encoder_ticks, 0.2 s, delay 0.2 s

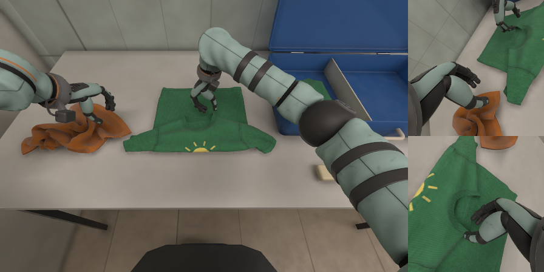R joints 83 19 -48 62 102 -111 17, 577 -16 62, -15 -44 -89, 29 84 -46, 26, tips 13 20 105, 18 59 106, 3 59 105. L joints 69 92 -55 128 88 -64 62, 488 256 142, 0 0 -100, -94 33 0, 32, tips 13 -17 104, 18 -62 105, 3 -62 105. Torso joints 174. Base. Head 0 44. Camera 186 2 496, 55 0 -84, 0 -100 0
2988,2269,1499,2759,3204,780,2241,26,13,20,105,18,59,106,3,59,105,2830,3092,1426,3507,3044,1318,2749,32,13,-17,104,18,-62,105,3,-62,105,174,0,0,2048,2047,2549

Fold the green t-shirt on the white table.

2973,2261,1494,2749,3184,795,2216,26,12,20,104,18,59,106,3,59,105,2831,3092,1426,3507,3044,1318,2749,32,12,-17,105,17,-61,105,3,-61,105,174,0,0,2048,2047,2549
